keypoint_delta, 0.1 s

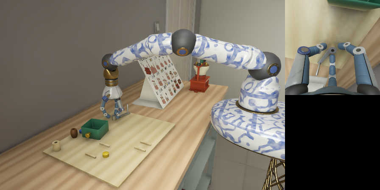R -144 437 901, 0 100 0, -75 0 66, 35, tips 0 -26 147, 22 12 147, -22 12 147. Base. Camera 475, -1 35 94, 100 2 0

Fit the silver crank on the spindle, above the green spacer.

R500504500502501497496501503t500500500i500500500m500500500
